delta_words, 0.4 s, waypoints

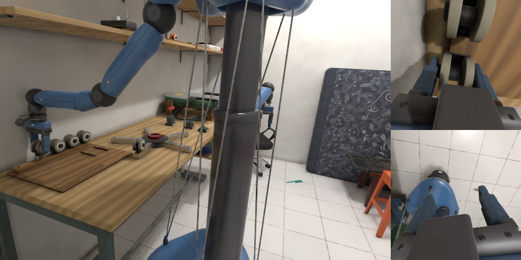R 428 355 1364, 0 100 0, 100 0 -3, 76. L -667 403 961, -2 100 -6, 93 0 -36, 57. Base. Camera 483, 1 29 96, 100 -5 0

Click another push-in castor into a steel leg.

R right 0 L right 8 up 55 away 4 ccw 1 close 10 B500500500
